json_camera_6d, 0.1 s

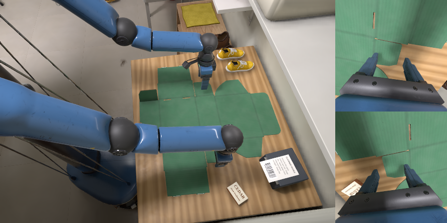R 195 171 837, 4 42 91, -8 -90 42, 70. L 167 -147 1009, 5 53 85, -8 -84 53, 70. Base. Camera 868, -4 -48 -88
{"right": {"position": [0.195, 0.171, 0.837], "rotation": [-0.996, 0.088, 0.002, -0.079, -0.905, 0.418], "gripper": 0.070}, "left": {"position": [0.167, -0.147, 1.009], "rotation": [-0.996, 0.091, 0.002, -0.076, -0.844, 0.532], "gripper": 0.070}, "base": [0.000, 0.000, 0.000]}

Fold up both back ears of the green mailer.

{"right": {"position": [0.195, 0.172, 0.842], "rotation": [-0.996, 0.089, 0.003, -0.080, -0.905, 0.418], "gripper": 0.070}, "left": {"position": [0.167, -0.143, 1.013], "rotation": [-0.996, 0.091, 0.002, -0.076, -0.843, 0.532], "gripper": 0.070}, "base": [0.000, 0.000, 0.000]}
